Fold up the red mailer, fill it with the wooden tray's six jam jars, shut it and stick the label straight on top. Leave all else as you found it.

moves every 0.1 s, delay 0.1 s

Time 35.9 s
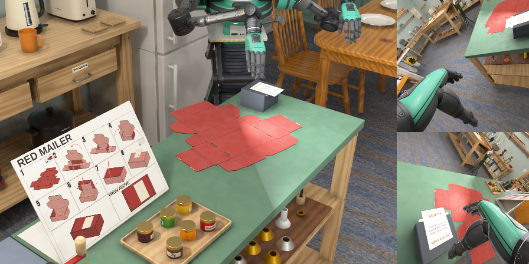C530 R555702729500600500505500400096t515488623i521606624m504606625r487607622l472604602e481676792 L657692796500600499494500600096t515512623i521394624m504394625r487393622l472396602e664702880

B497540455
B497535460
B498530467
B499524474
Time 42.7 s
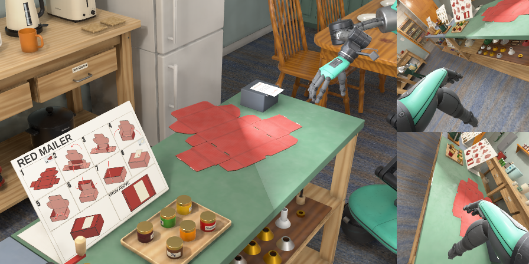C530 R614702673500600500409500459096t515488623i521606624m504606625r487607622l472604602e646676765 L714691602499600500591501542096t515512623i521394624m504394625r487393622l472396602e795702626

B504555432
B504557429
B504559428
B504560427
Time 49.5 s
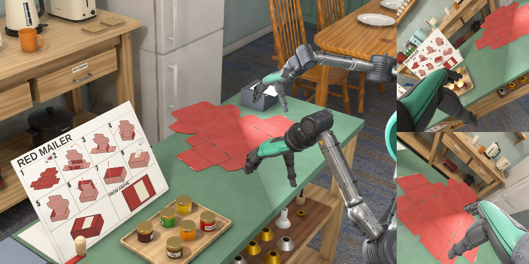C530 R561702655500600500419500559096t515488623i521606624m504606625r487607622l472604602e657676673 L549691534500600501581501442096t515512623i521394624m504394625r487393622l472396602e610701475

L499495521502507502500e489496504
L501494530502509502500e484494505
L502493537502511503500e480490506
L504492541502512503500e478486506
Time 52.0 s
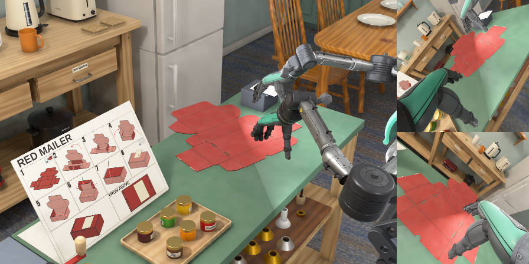C530 R561702655500600500419500559096t515488623i521606624m504606625r487607622l472604602e657676673 L556695576500600500548500412096t519514623i521392623m504395625r488395622l472397603e589661474

Lt509516492i503494498m498511502r496514502l497512505
Lt511509493m499514499r496514501l497513504
Lt513506494i501495497m500514499r498514500l498513503
Lt512506494i500495497m501514498r501514499l499513502
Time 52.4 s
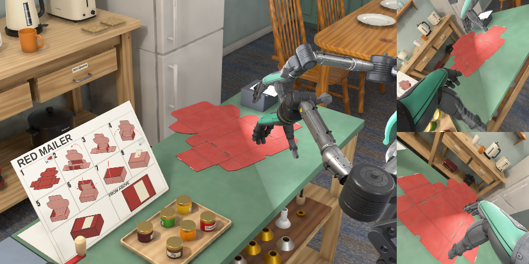C530 R561702655500600500419500559096t515488623i521606624m504606625r487607622l472604602e657676673 L556695576500600500548500412096t537531613i524387621m503417626r484416624l468416611e589661474

Lt510502496i500494497m501513497r502513499l500513501
Lt512500496m501513496r502513498l502512500
Lt512500496i501495497m501512496r502513497l503512500
Lt509500497i501495497m500512495r502513496l504511499
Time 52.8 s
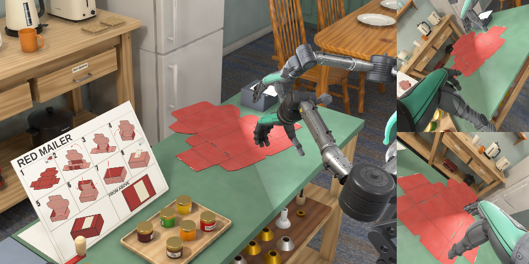C530 R561702655500600500419500559096t515488623i521606624m504606625r487607622l472604602e657676673 L556695576500600500548500412096t553532608i524382618m504434622r486433622l469433611e589661474

Lt509500496i501495496m500512494r502512496l504511498
Rt514493497i501508497m500492500r500495500l500495503 Lt512500494m500511494r501512495l505511497
Rt514483493i502506498m500486502r500486503l499489506 Lt512500493i500495496m501511493r501512494l504510497
Rt511481491i503506498m499486501r498486502l496488506 Lt511499494m501510493r501511494l504510496
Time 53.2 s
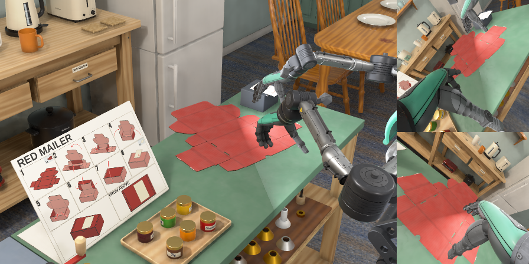C530 R561702655500600500419500559096t523484622i522609623m504602625r488603622l472602604e657676673 L556695576500600500548500412096t565530604i525380617m504447615r488447617l474445609e589661474

Rt508487492i502505497m498489501r496486502l497488505 Lt511499493m500509492r502510493l504510495
Rt511491493i501505497m500486499r497486501l498487504 Lt509498495i501495497m500509492r502510493l504509495
Rt511493493i500506497m501486498r499486500l498487503 Lt510498493m499508491r501510492l504508495
Rt510498497m501487498r501486499l499487502 Lt510497492i501495496m500508491r501509492l503506495
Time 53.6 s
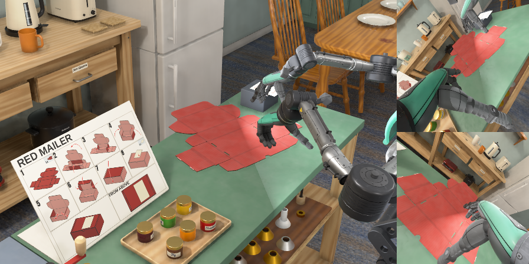C530 R561702655500600500419500559096t537469613i524613621m503584626r484584625l468584611e657676673 L556695576500600500548500412096t578529596i525377616m505459605r490461608l479458603e589661474

Rt510500498i501506497m501487497r502487498l500487501 Lt510497493i500495497m501507491r501508491l502504496
Rt508500498i501505497m501487496r502487497l502488500 Lt507498495i500495496m501506491r501506492l502502497
Rt512498495i501505497m500488496r502487497l504489500 Lt506498495i500495496m501504492r501504494l502502497
Rt512498494i500505497m500488495r501487496l505489499 Lt509497491i500495496m500501494r500502495l502502497
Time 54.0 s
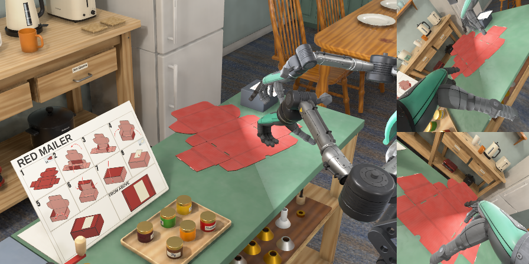C530 R561702655500600500419500559096t549470611i524619618m505567622r486567622l468568612e657676673 L556695576500600500548500412090t590524588i525371611m506468593r491470598l480464598e589661474

Rt513498493i500505497m500489494r501488495l505489498 Lt509497491i501494495m500500496r500501495l502501497
Rt512497492i500505497m501489494r502488495l504489498 Lt507497492i501495495m500499496r500501496l502501497
R501501502t513499491i501505496m501490493r502489494l504489497 L498501502500499500500t507497491i501496496m500499496r500501496l502501497
R507506511499498498500t512500491i501505496m500490492r502489493l504490496 L486508513498498499500t507497490i500495495m500499496r500500496l502501497e482532522
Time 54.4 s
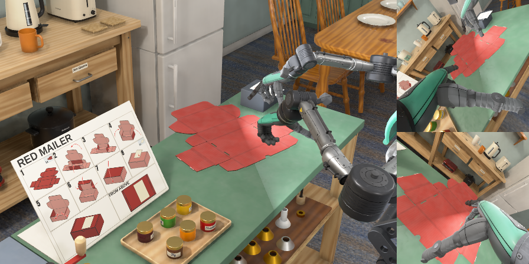C530 R561702655500600500419500559096t566472604i525624615m505552615r488551616l474554610e657676673 L556695577500600500548500412089t600521578i526365606m506468586r491471593l481466594e589661475

R513512521498496497500t510500492i501505496m500491492r501490493l504492496 L474515526497497498500t506497493i501493493m500499497r500500496l502501497
R515516526497495496500m499491492r501490492l503494497 L468520535496497497500t505497493i500494493r500500496l502501497
R515516527497495496500t504500498i500505496m499492491r501491492l502495497 L468521536496496498500t505497492r500500496l502501497
R516515526498496496500t504501498i500505496m501493491r501491491 L469520535496496499500t506497490r500499496l502500497
